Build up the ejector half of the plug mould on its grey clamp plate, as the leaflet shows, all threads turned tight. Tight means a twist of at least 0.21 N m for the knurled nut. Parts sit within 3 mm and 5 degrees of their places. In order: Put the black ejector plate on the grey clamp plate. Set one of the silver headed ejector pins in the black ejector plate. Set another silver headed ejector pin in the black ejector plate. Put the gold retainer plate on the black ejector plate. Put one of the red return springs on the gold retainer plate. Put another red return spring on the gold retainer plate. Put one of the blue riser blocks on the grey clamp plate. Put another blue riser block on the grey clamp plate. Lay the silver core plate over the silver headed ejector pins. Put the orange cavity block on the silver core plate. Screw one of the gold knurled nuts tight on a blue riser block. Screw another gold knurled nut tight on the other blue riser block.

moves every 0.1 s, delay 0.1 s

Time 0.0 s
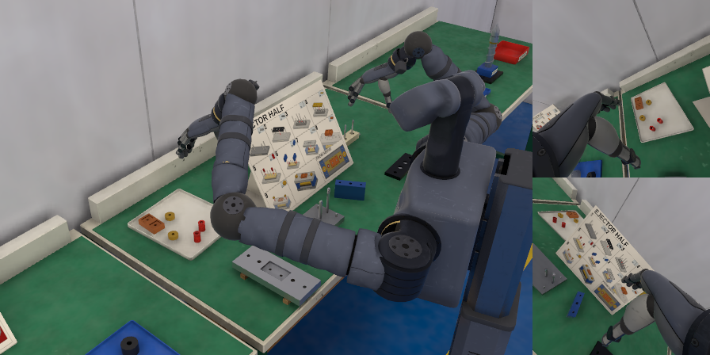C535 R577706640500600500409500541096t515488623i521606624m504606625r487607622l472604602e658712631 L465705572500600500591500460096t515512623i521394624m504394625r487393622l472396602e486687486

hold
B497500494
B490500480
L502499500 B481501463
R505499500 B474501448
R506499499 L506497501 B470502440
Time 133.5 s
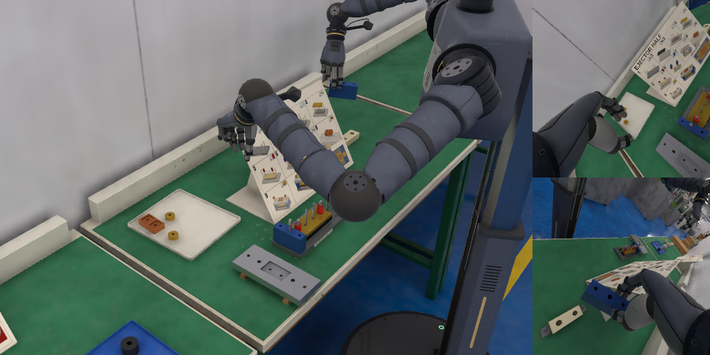C535 R561720704500600500484500401022t516528624i525565625m508565625r490543556l478541551e629640714 L488692556500600500545500411031t515476625i524430625m506430625r490460566l479461560e542662470

R521506449499508500500
R518506448499508500500
R514506447499508500500
R510506446499508500500
R505506446499509500500
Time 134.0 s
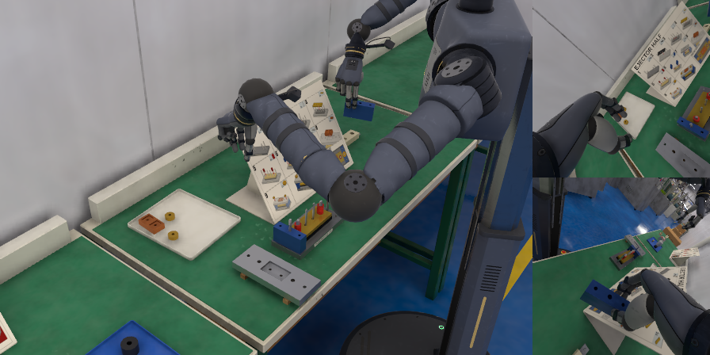C535 R570724676500600500469500405022t516528624i525565625m508565625r490543556l478541551e636628713 L488692556499600500545500411031t515476625i524430625m506430625r490460566l479461560e542662470

R500507446499509500500
R493506446499508500500
R487505447499508500500
R481505449500508500500
R476505451500508500500
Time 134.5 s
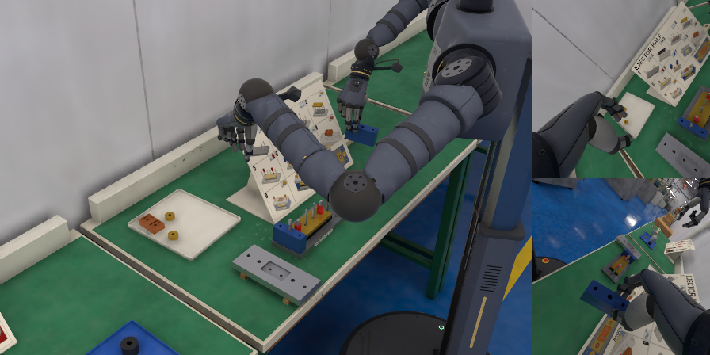C535 R567728646500600499455499411022t516528624i525565625m508565625r490543556l478541551e631640714 L488692556499600500545500411031t515476625i524430625m506430625r490460566l479461560e542662470

R471504454500509500500e470556489
R469505455499508500500e467555484
R469505455499507501500e466554477
R470505456500507501500
R471505458500506500500
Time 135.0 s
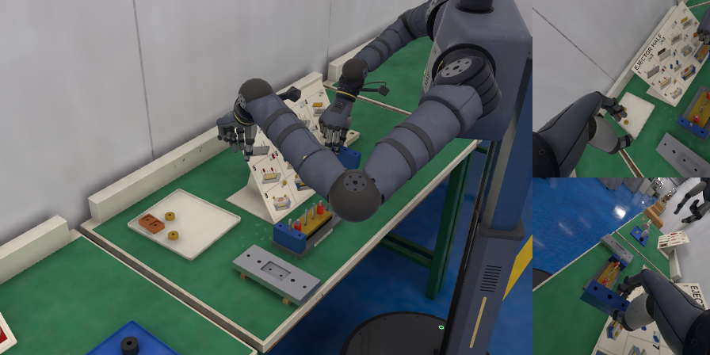C535 R551731621499600498443498418022t516528624i525565625m508565625r490543556l478541551e615671706 L488692556499600500545500411031t515476625i524430625m506430625r490460566l479461560e542662470

R474508462500505500500
R484512476
R493515490
R499510499
hold
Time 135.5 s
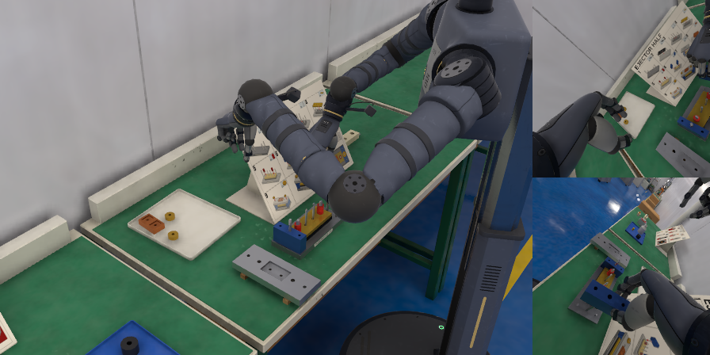C535 R542738607500600499438499422022t516528624i525565625m508565625r490543556l478541551e603688693 L488692555500600500545500411031t515476625i524430625m506430625r490460566l479461560e542662470

R501499501
hold
R501499499500501500500
hold
R500500500499500499500
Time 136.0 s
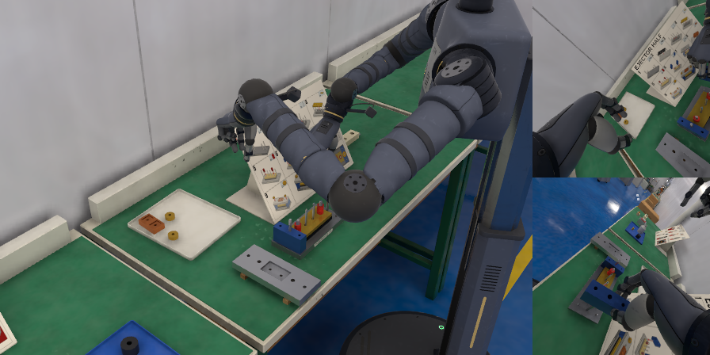C535 R542738607499600499437498422022t516528624i525565625m508565625r490543556l478541551e603688692 L488692555500600500545500411031t515476625i524430625m506430625r490460566l479461560e542662470

R500502501498500498500
R499503501498500498500
R499504500498500497500
R499504500497500497500
R500504500
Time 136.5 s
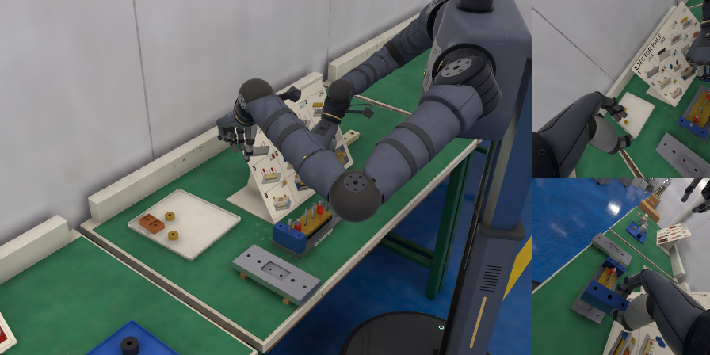C535 R542740608503600496437498422022t516528624i525565625m508565625r490543556l478541551e603688692 L488692556499600500545500411031t515476625i524430625m506430625r490460566l479461560e542662470

R501504501499500499500
R501504500
R500503500
hold
hold
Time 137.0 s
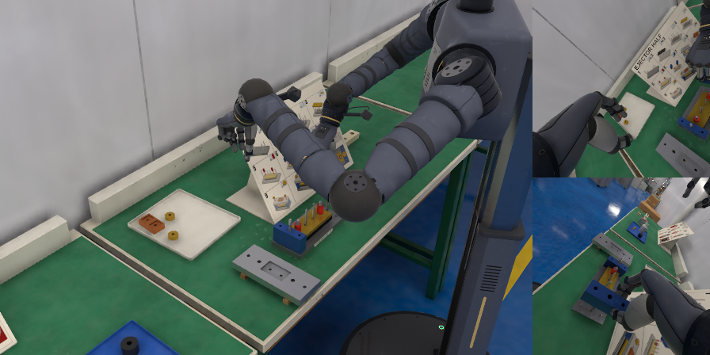C535 R542742608504600494437498422022t516528624i525565625m508565625r490543556l478541551e603688692 L488692556499600500545500411031t515476625i524430625m506430625r490460566l479461560e542662470

hold
R501500500
R501502500
R500503500
R500504500
R500504500
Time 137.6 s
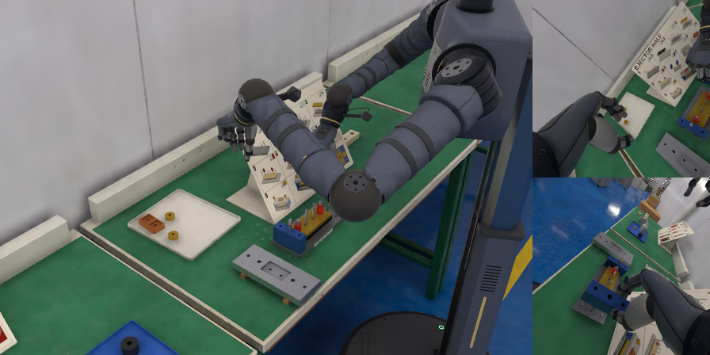C535 R542743608504600494437498422022t516528624i525565625m508565625r490543556l478541551e604689692 L488692556499600500545500411031t515476625i524430625m506430625r490460566l479461560e542662470

R500504500
R500504500
R501504500
R501502500
hold
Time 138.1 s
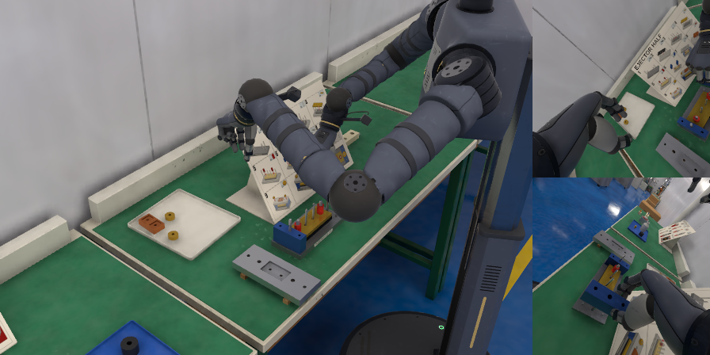C535 R542746608504600494437498422022t516528624i525565625m508565625r490543556l478541551e604690691 L488692556499600500545500411031t515476625i524430625m506430625r490460566l479461560e542662470

R500499499
hold
R500499500
R500503500
R500510500
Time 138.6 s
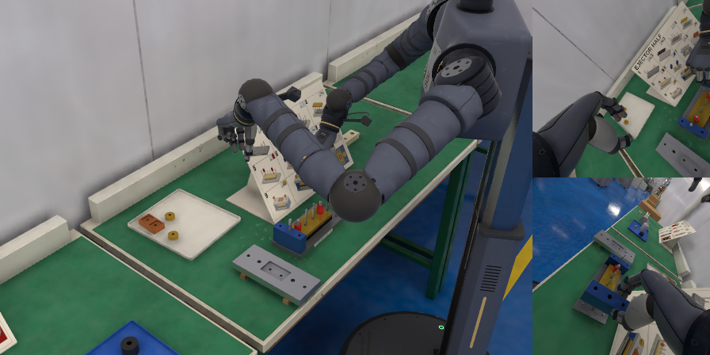C535 R542747608504600494437498422022t516528624i525565625m508565625r490543556l478541551e604690691 L488692556499600500545500411031t515476625i524430625m506430625r490460566l479461560e542662470

R501515500
R501517500
R500517500
R500517500
R500517500
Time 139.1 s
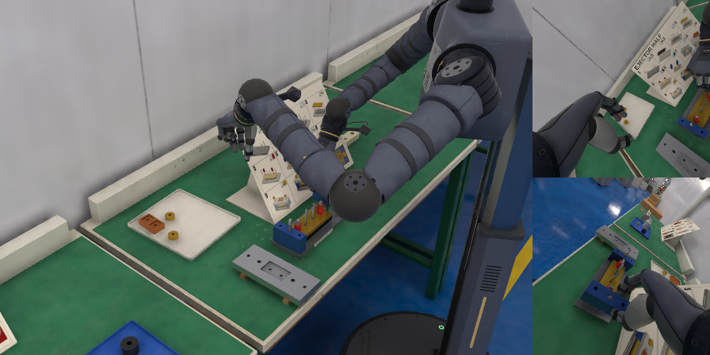C535 R542755608504600494437498422022t516528624i525565625m508565625r490543556l478541551e605692689 L488692556499600500545500411031t515476625i524430625m506430625r490460566l479461560e542662470

R500516499
R500513499
R501509500
R500505500
hold
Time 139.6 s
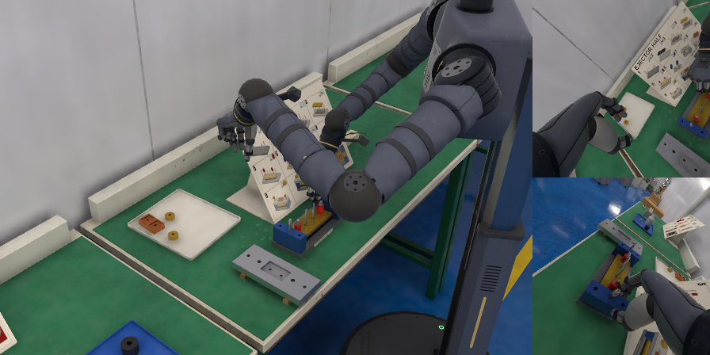C535 R542763608504600494437498422022t516528624i525565625m508565625r490543556l478541551e605694687 L488692556499600500545500411031t515476625i524430625m506430625r490460566l479461560e542662470

hold
Rt505535485m497483493
hold
R500502500t502519494i498490497m499491497
R500501501t501500500i501500500m502499500
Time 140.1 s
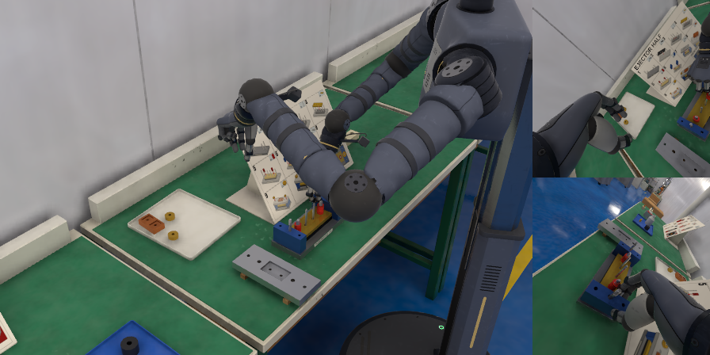C535 R542763607504600494437498422022t516528624i525565625m505565625r490543556l478541551e605694687 L488692556499600500545500411031t515476625i524430625m506430625r490460566l479461560e542662470

R500500501t501499500i500502500m502501500
Rt500498500i500503500m501503500
R500499500t500497500i500503500m501504500
Rt500493500i500507500m500508500r500499502l500499501
R500499500t499494500i499506500m499506500r500496503l501497503
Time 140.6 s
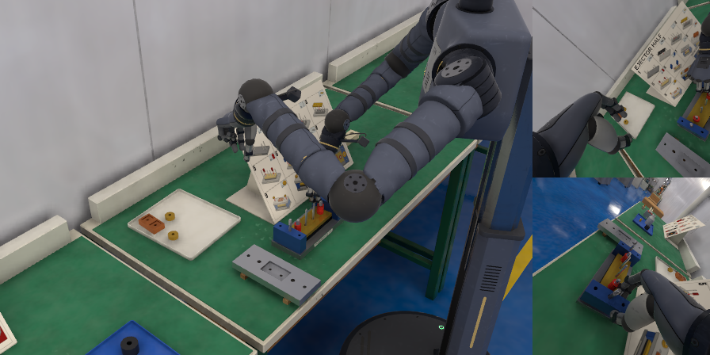C535 R542763608504600494437498422028t516525624i525568626m508568625r490543556l478541551e605694687 L488692556500600500545500411031t515476625i524430625m506430625r490460566l479461560e542662470

Rm499503500r500499505l501498505
Rt499499500r500499504
R500496500r500501505l500500502 L502505498500502500500t500508500i500493500m500492500
R500489500m499500500l500500502 L506514495500505500500t500516500i500484500m500484500
R501480501t500501500r500500503 L510524491500509500500t500523500i500477500m500477500
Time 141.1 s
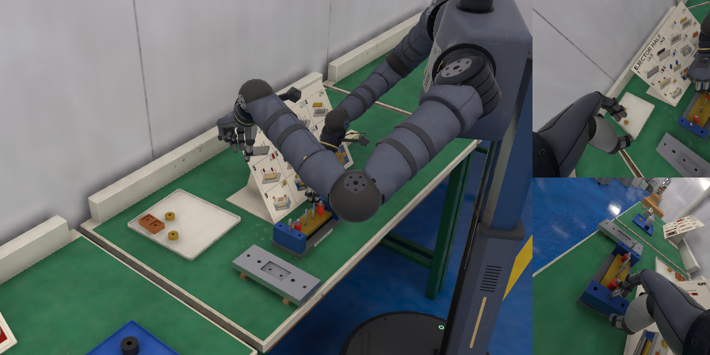C535 R542762607504600494437498422040t515519624i524574626m507574625r490541562l479539556e605694687 L488693555499600500544500410034t515478625i524428626m506428625r490460566l479461560e542663470

R502473503l501500502 L514532488500513500500t501523500i500475500m500475500
R506473514501500501500r500500502 L515536486500516500500t500521498i500480498m500479499
R512480530r500499501l500500502 L515536487500518500500
R516487542501500500500r500499501 L514534488500518500500m500495500
R518491547501500501500 L513532489500518500500
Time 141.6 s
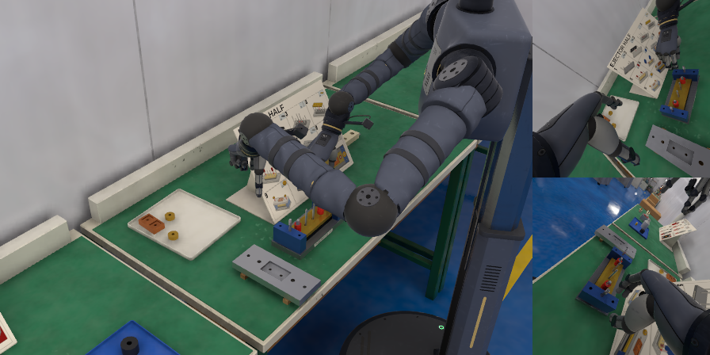C535 R544750614503600495437498422039t515520624i524574626m506574625r490541566l479539559e608687695 L495709549499600500520500402096t515510624i524398625m506395625r490460566l479461560e549667465

R518492547501500501500 L513531489500518500500
R517493546502500501500 L512530489500518500500
R517493544502500501500 L511531489500519500500
R517493543501501501500 L510532490500519500500
R514495537501501501500 L509532492500518500500
